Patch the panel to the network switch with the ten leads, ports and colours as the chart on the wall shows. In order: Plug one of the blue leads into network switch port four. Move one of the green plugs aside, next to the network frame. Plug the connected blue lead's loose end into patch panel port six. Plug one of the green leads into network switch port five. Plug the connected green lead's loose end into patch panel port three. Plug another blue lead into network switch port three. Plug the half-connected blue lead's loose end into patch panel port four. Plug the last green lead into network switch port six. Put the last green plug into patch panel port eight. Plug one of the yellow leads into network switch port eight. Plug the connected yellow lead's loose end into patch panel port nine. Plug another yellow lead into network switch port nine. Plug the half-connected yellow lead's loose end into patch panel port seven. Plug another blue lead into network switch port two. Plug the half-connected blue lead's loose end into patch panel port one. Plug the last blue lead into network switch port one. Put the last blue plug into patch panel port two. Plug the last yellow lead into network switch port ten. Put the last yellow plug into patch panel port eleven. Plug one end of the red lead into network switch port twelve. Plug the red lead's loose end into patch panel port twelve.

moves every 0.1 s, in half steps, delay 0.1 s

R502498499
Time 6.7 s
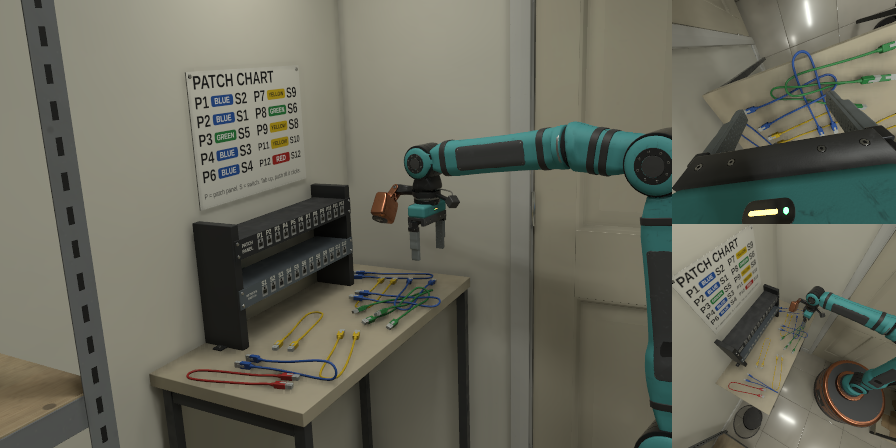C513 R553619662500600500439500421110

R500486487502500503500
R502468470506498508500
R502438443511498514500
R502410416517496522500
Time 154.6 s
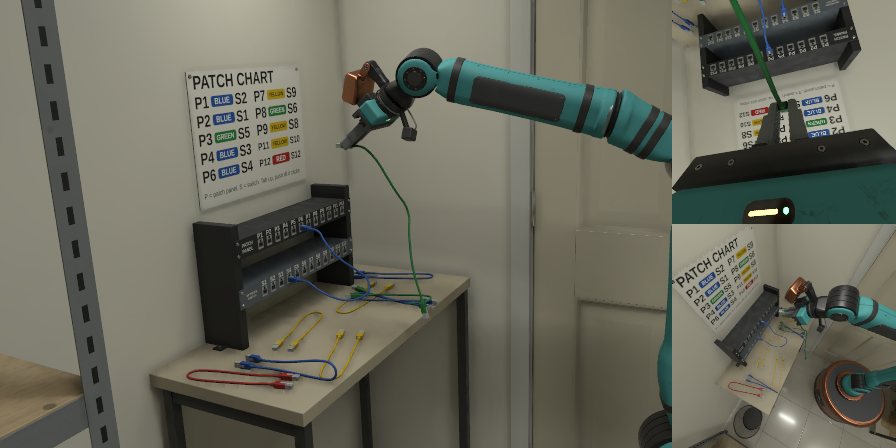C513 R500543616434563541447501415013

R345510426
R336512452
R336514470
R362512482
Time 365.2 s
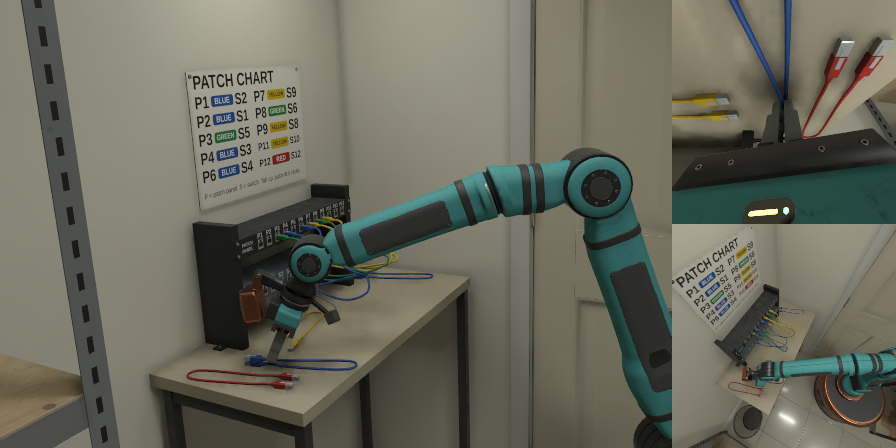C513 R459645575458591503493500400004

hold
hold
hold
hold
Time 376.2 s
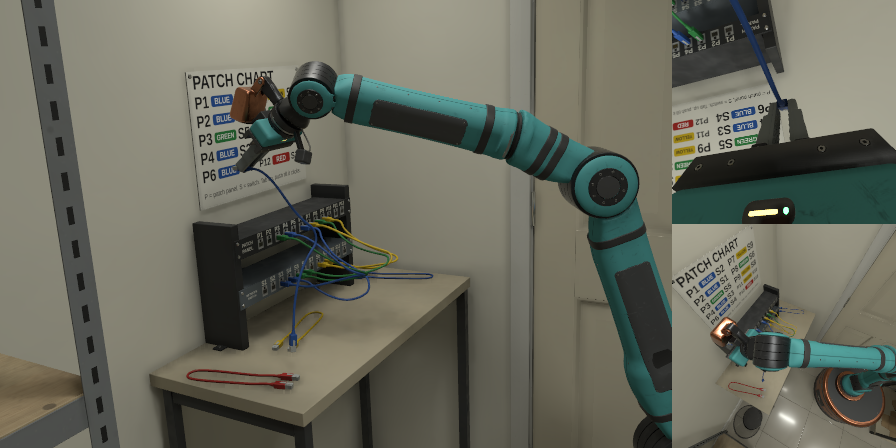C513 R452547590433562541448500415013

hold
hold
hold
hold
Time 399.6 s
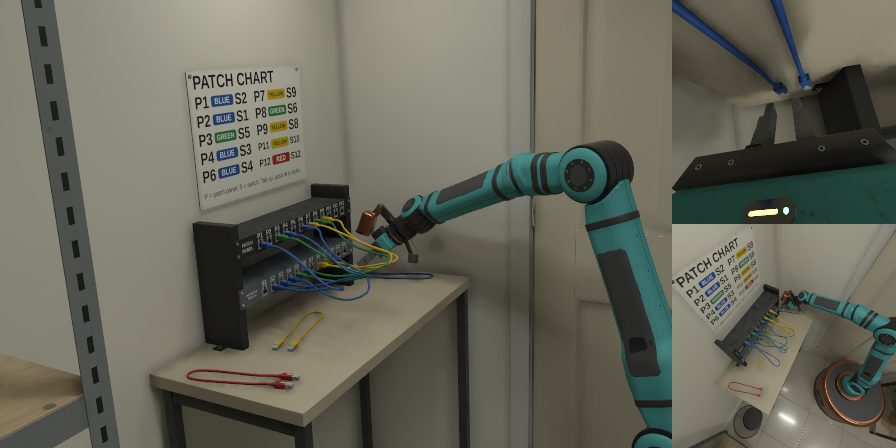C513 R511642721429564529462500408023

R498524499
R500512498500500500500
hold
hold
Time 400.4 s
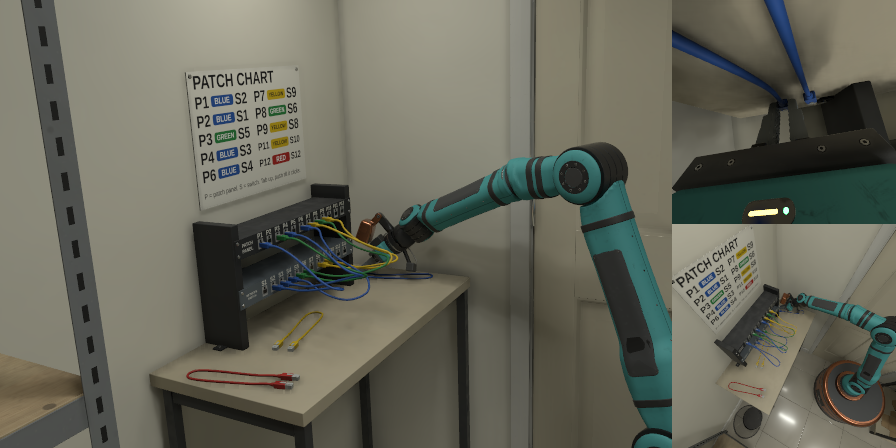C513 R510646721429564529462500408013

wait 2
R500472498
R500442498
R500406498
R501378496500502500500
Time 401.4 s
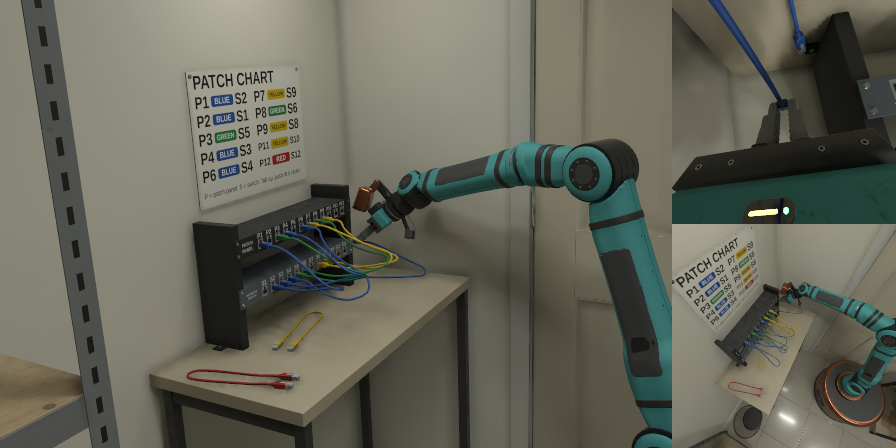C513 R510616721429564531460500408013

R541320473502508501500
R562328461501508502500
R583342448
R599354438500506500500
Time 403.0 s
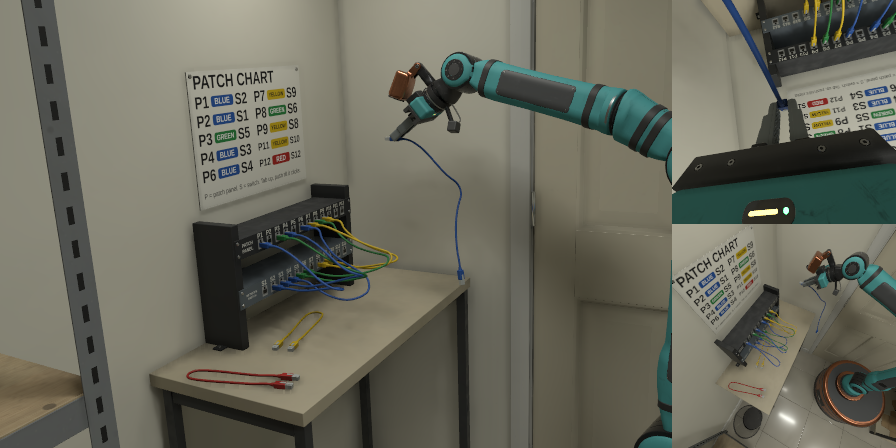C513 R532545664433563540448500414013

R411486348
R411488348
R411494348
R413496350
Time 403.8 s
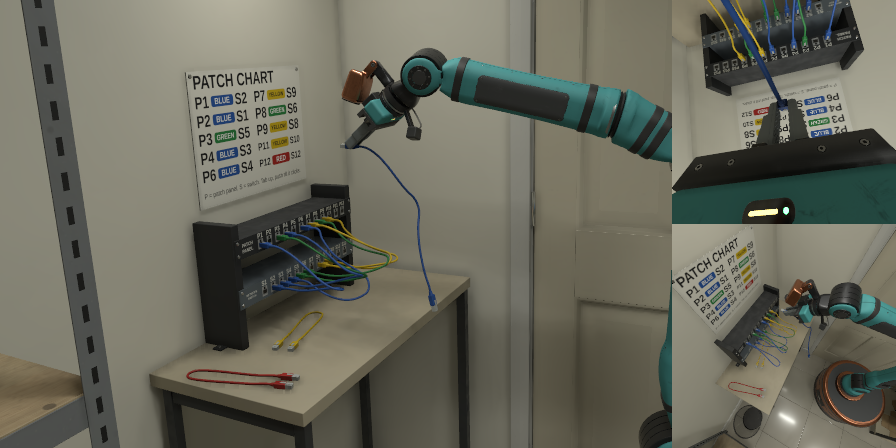C513 R503543617434563541448501415013

R406500353
R401500357
R387504371
R373504390
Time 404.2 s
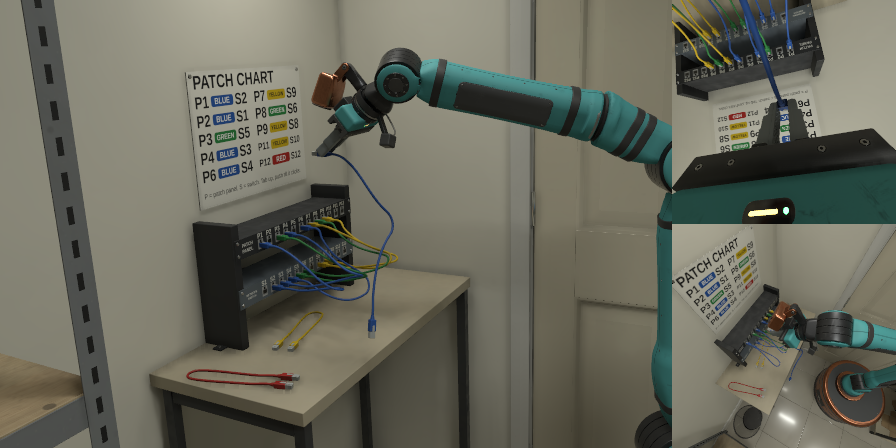C513 R488543595434563541448501415013

R357508414
R347510433
R343512450
R348512461
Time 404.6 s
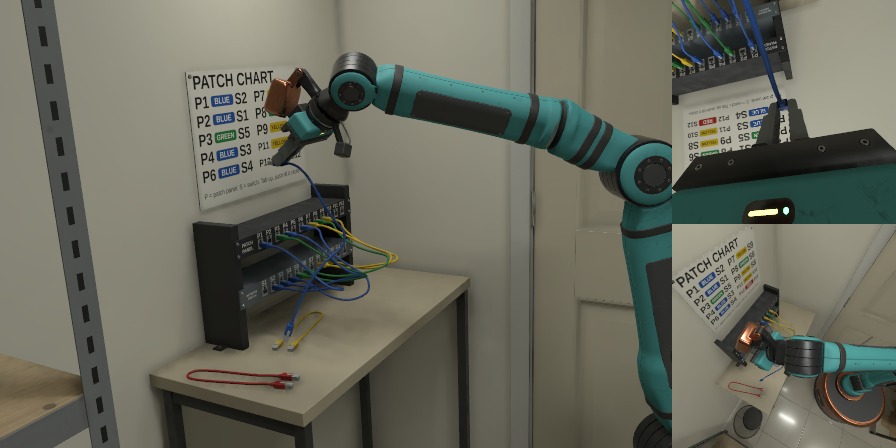C513 R464545583434563541448501415013

R371510471
R403508479
R442502489
hold
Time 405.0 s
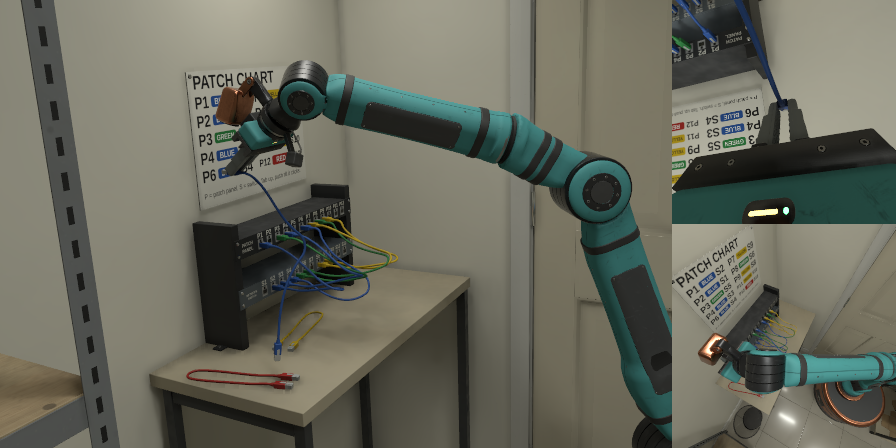C513 R446547579434563541448501415013

hold
hold
hold
hold
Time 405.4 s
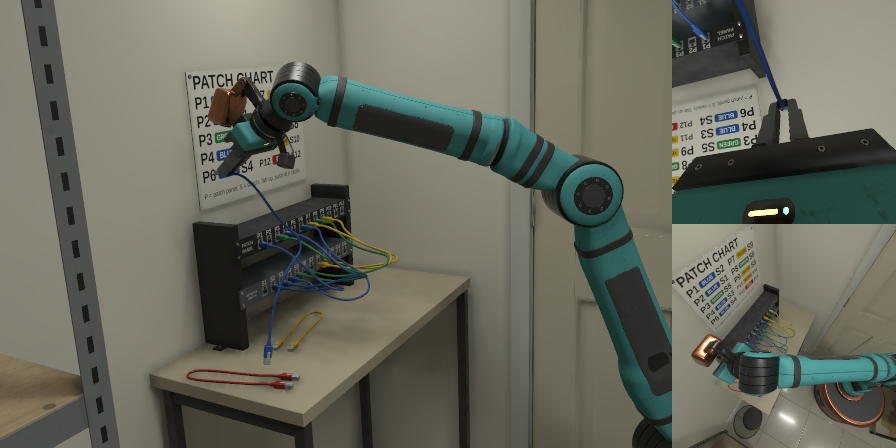C513 R445547579434563541448501415013

hold
hold
R505496502
hold
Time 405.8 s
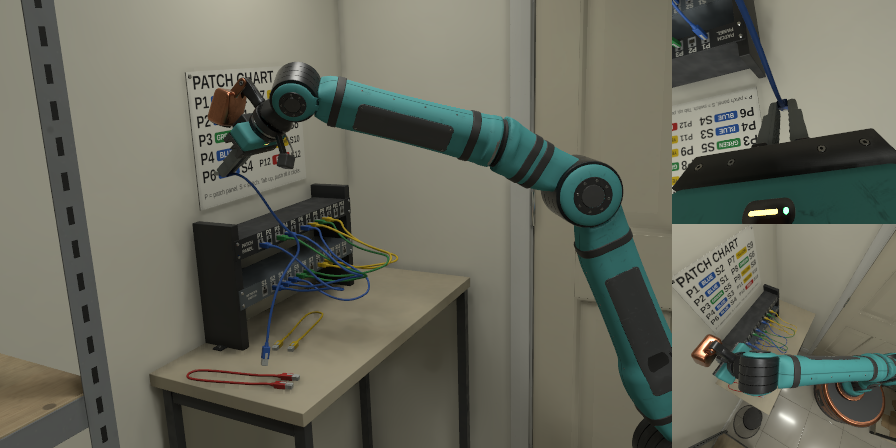C513 R445547579434563541448501415013

hold
R505496502
hold
hold
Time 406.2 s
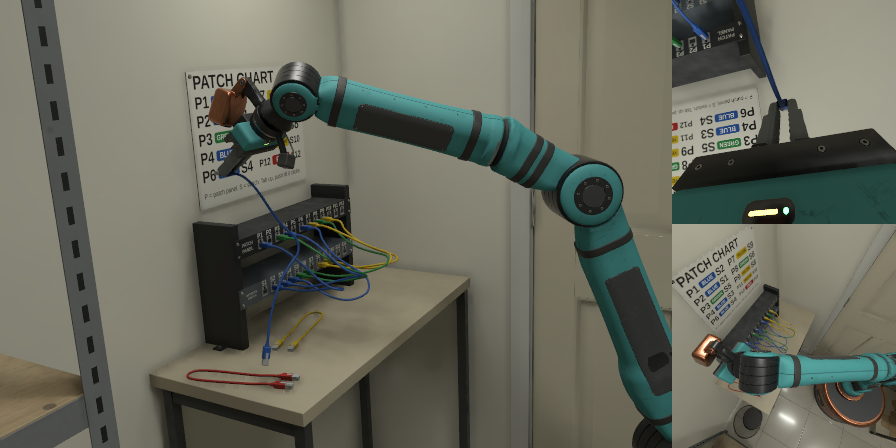C513 R445547579434563541448501415013

hold
hold
hold
hold
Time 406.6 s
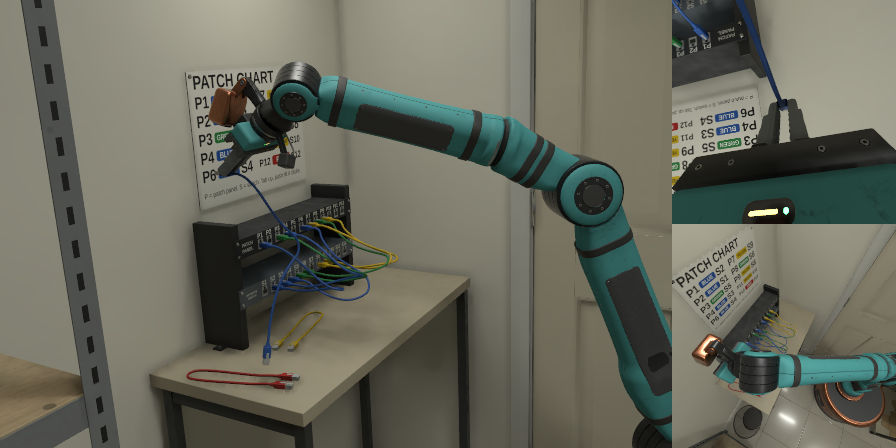C513 R445547579434563541448501415013

hold
hold
hold
hold
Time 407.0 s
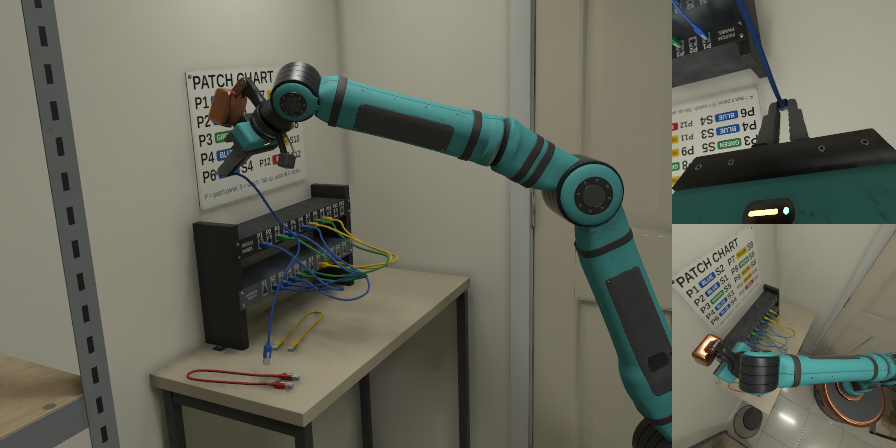C513 R445547579434563541448501415013

hold
hold
hold
hold
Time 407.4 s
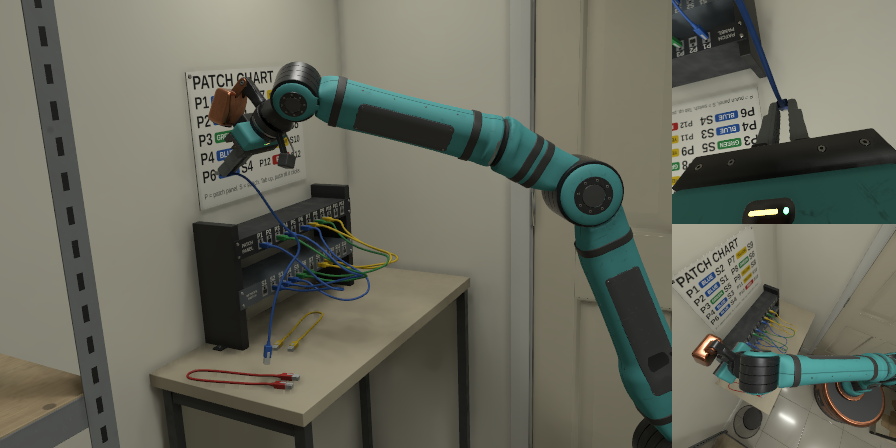C513 R445547579434563541448501415013

hold
hold
hold
E505500
E524500
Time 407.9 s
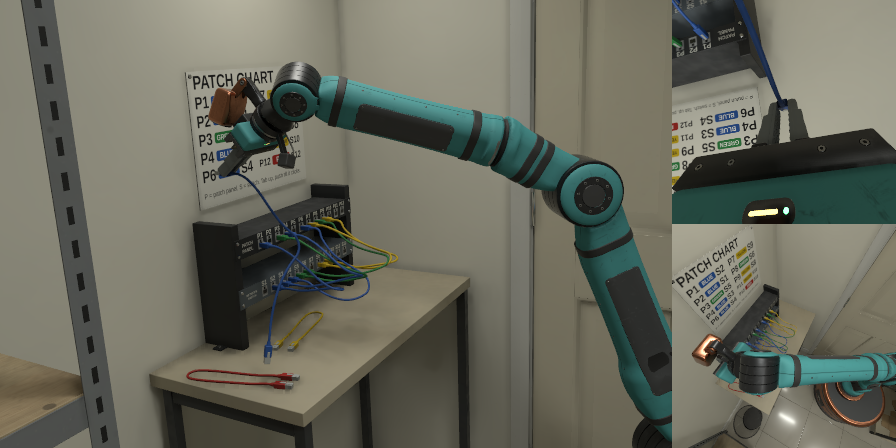C513 R445547579434563541448501415013

E555500
E584500
E599500
E593500
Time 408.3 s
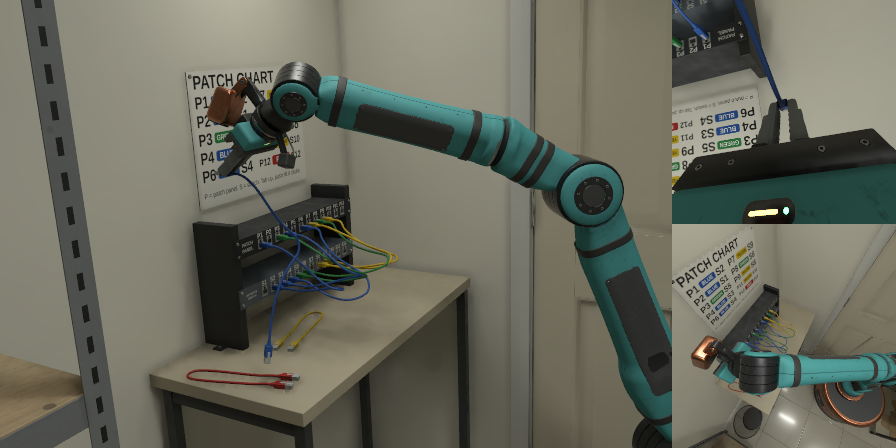C513 R445547579434563541448501415013

E566500
hold
hold
hold
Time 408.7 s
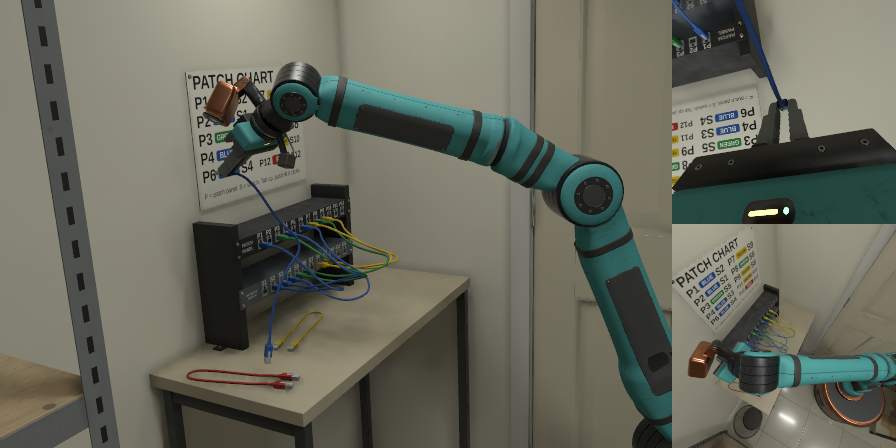C513 R445547579434563541448501415013

hold
hold
hold
R504522500498500500500
R504552500
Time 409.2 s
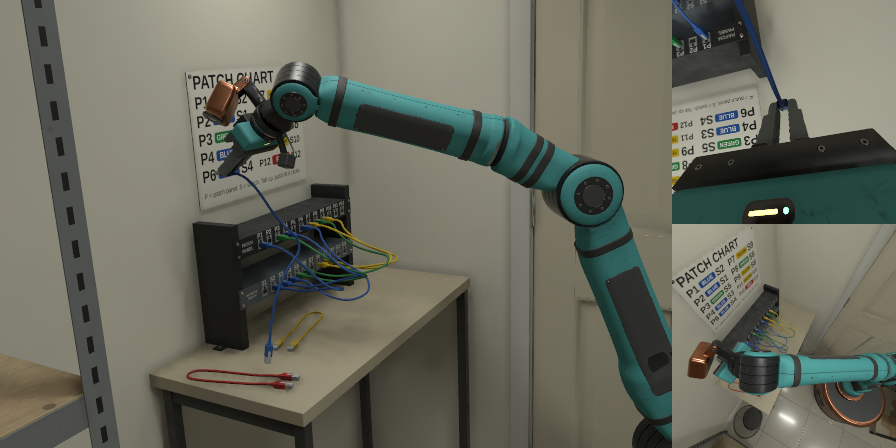C513 R445547579434563541448501415013

R510584505496500498500
R517606509
R531618520
R546624529
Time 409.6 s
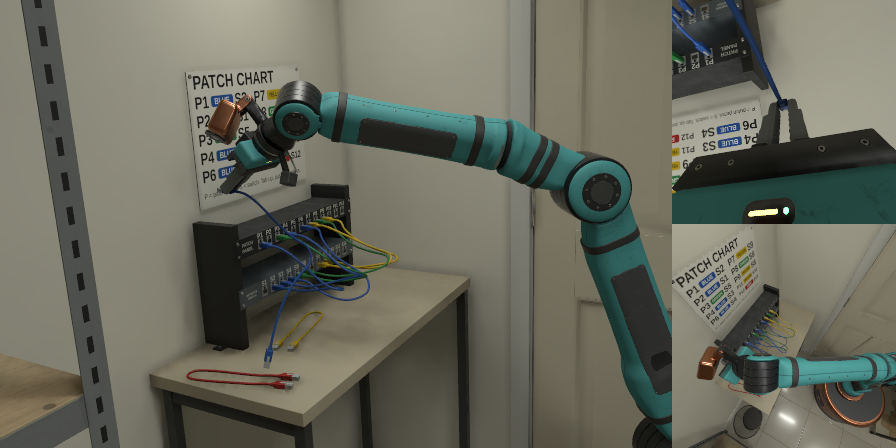C513 R446560580434564540448500415013

R552630533
R550636535
R536644530
R524650527
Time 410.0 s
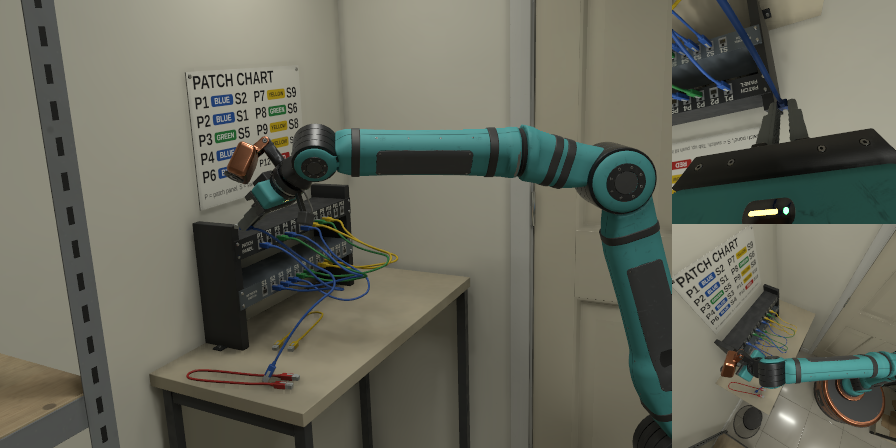C513 R453581585434564540448500415013

R515654523
R511652523
R516644537
R525626556
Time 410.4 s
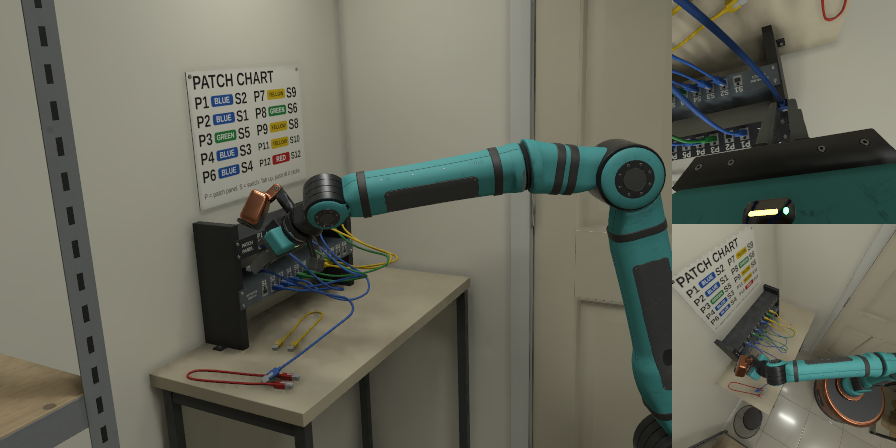C513 R455605589434564540448500415013

R541590580
R551554597
R543524597
R525508584
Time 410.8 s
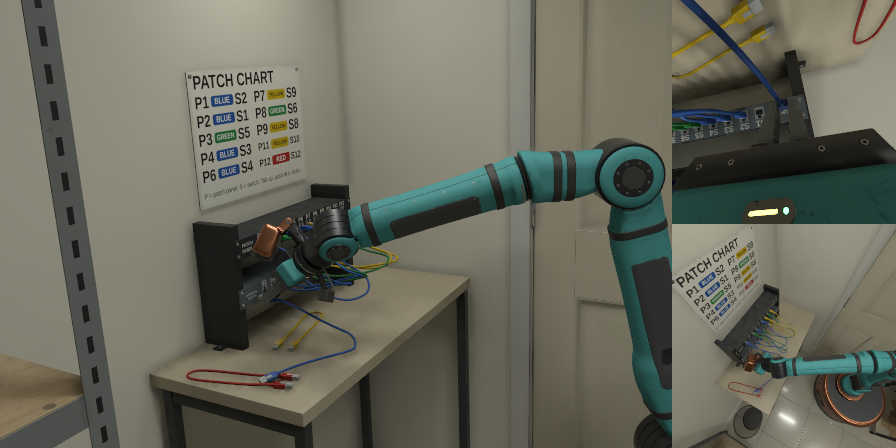C513 R460620601434564539448499414013

R511502557
R504500530500500500500
hold
hold
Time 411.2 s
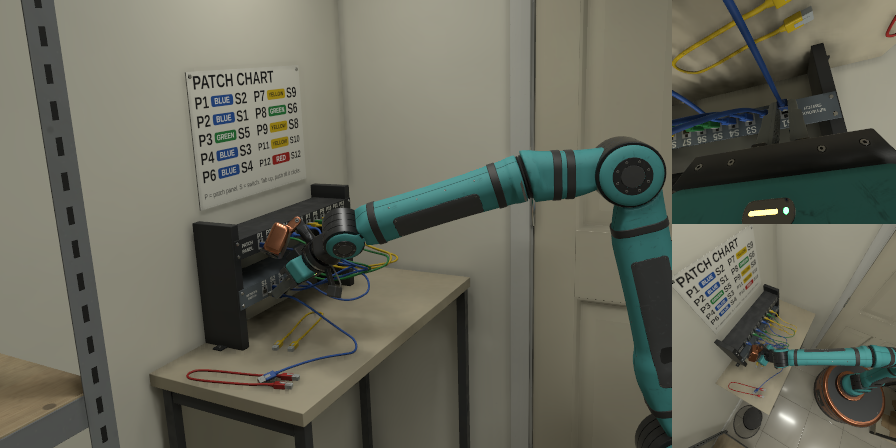C513 R462621610434565539448500414013

hold
hold
hold
hold
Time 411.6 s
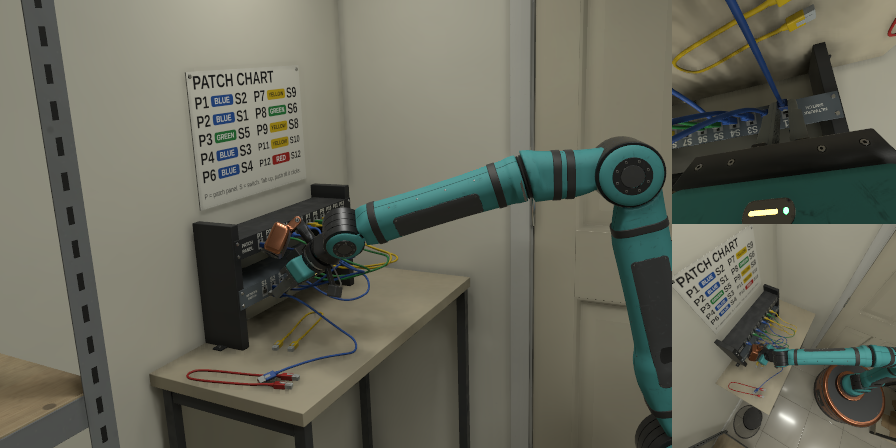C513 R462621610434564539448500414013

R502496502
R498496504
R494496506
R490496507
R490496507
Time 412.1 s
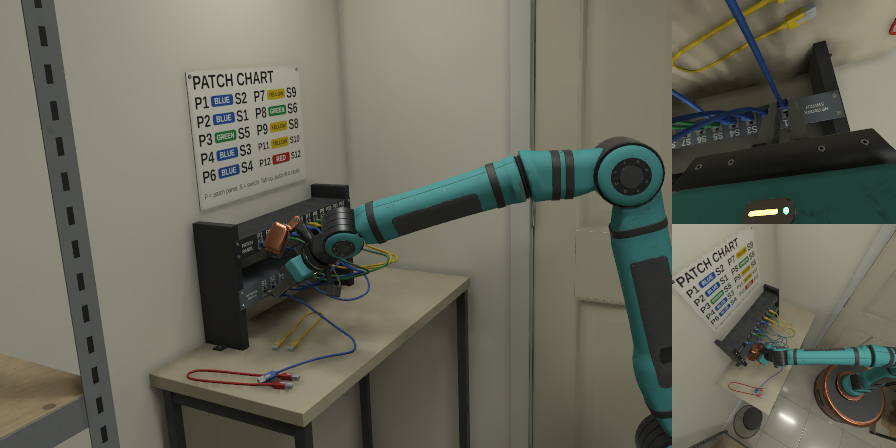C513 R461621611434564539448499414013

R489496509
R489496509
R489498509
R490498507
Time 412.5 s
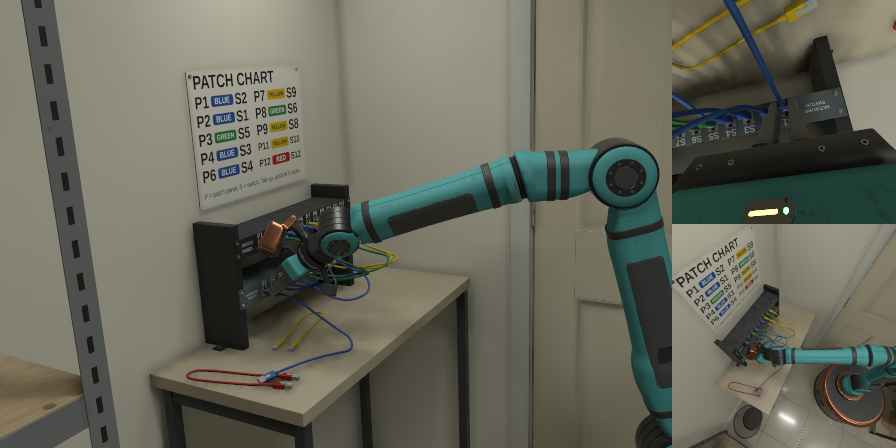C513 R459621612434564539448499414013

R492498506
hold
R496498504
hold
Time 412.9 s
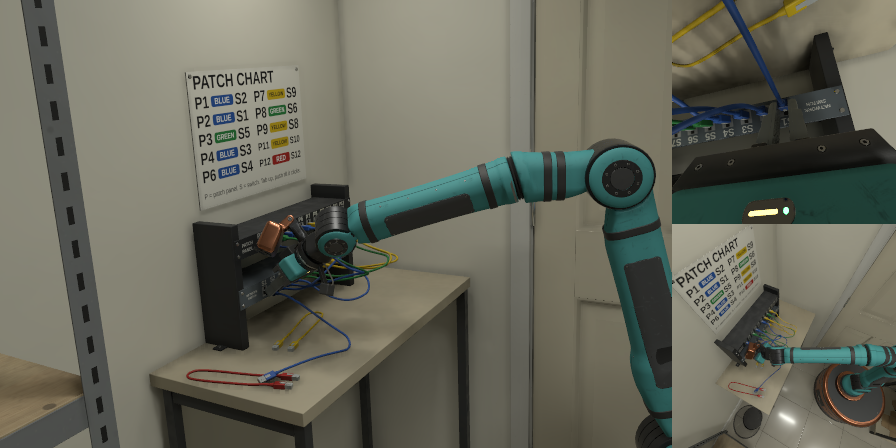C513 R458621613434564539448500414013

hold
R494498506
R489498509
R485498511
R483498511
hold
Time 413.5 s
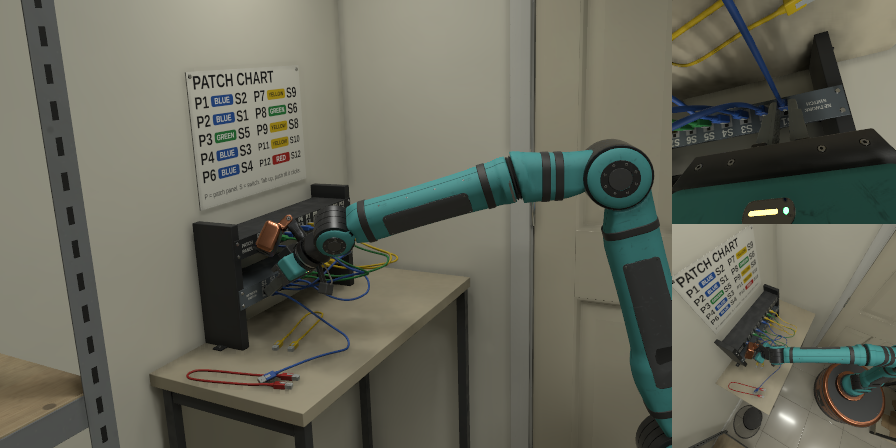C513 R457621613435565539448499414013

hold
R496498504
R500498500
R504498498
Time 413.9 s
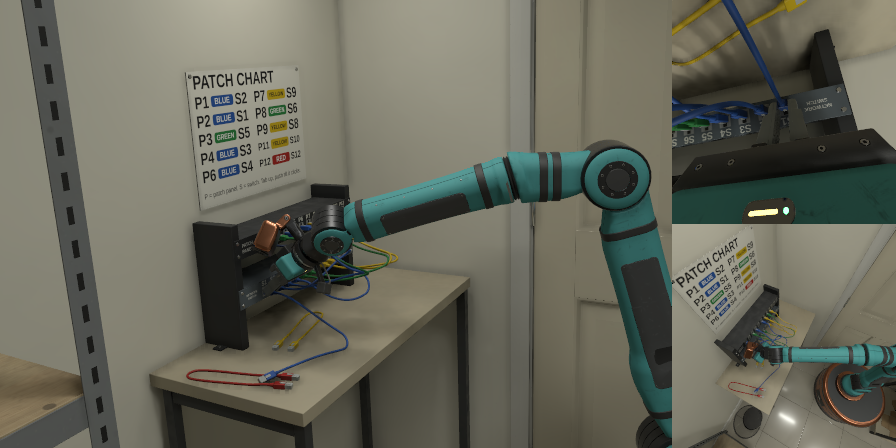C513 R457620613435565539448499415013

R506498498
hold
hold
hold
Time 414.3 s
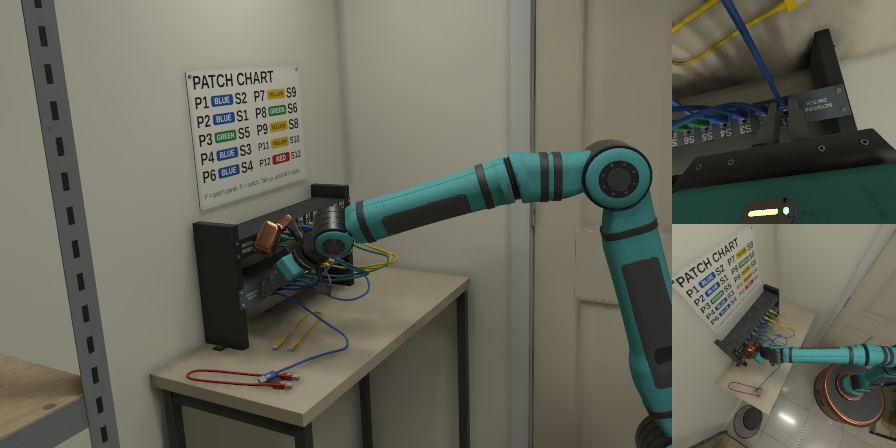C513 R457621613434564539448500414013

R506498498498500500510
R506494498
R512478493
R515456483
R505450454
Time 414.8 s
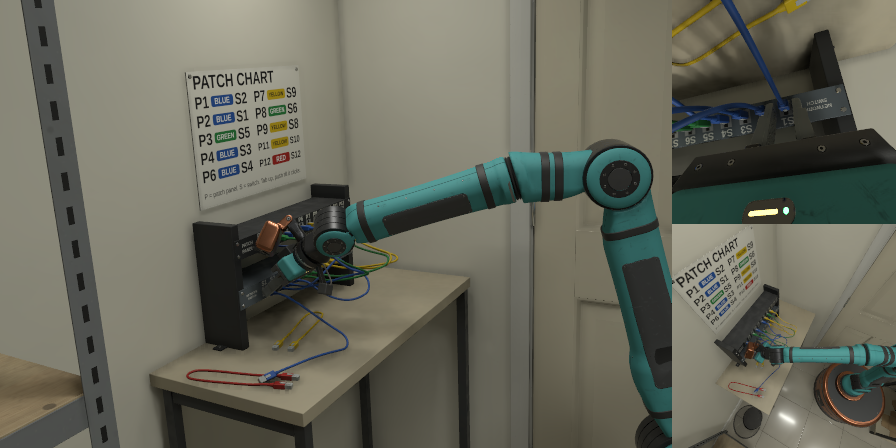C513 R457619613434564539448499414023

R491454419500498500500
R475468386500490498500
R472478370498478496500
R485488381497460492500
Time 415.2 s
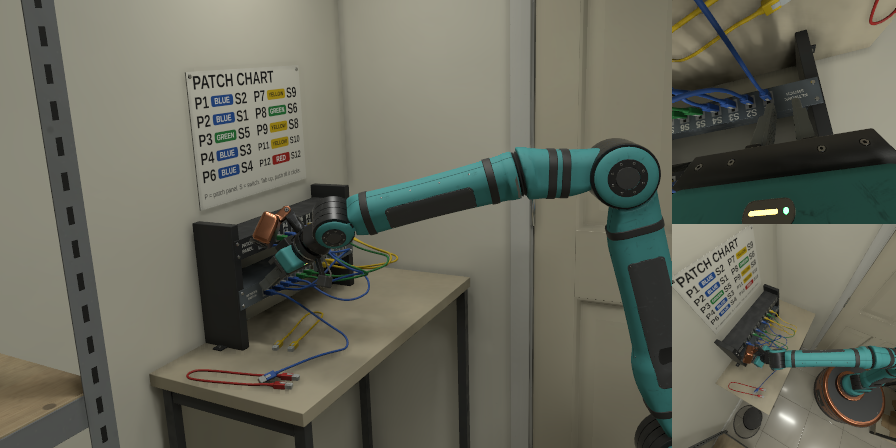C513 R456613600434565537450499413023

R502496402495444487500
R516500419496432487500
R523504431497426485500
R526504435496424486500
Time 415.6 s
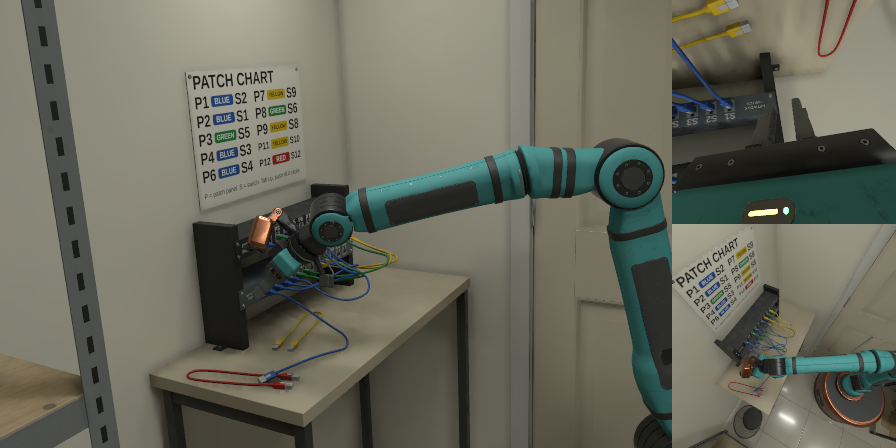C513 R455613584431570517477501403023

R530504430498418484500
R533504427499410484500
R535504423502404482500
R535506421504402482500
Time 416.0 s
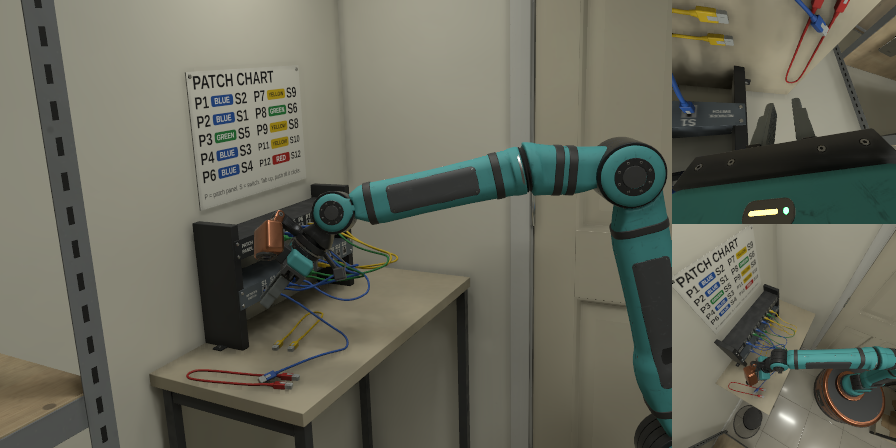C513 R459615574437576487521501402023

R535506422506404483500
R536506429509408485500
R532504441507422489500
R525502455506438490500
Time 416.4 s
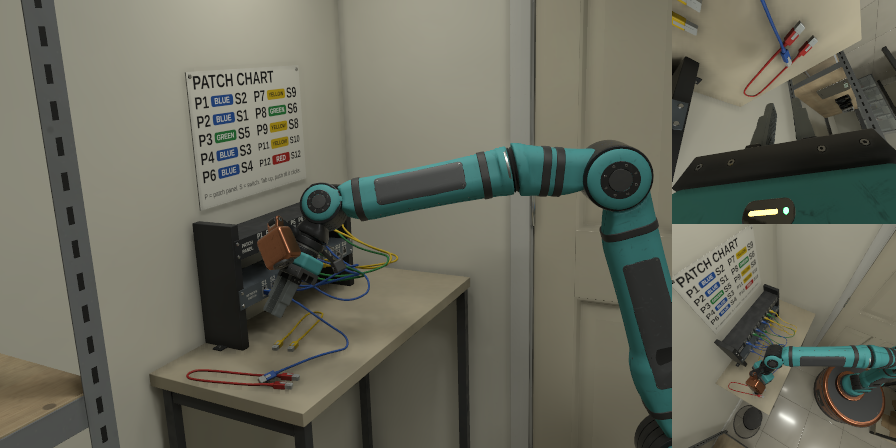C513 R464616561457583464565501424023

R518502472504460494500
hold
hold
hold
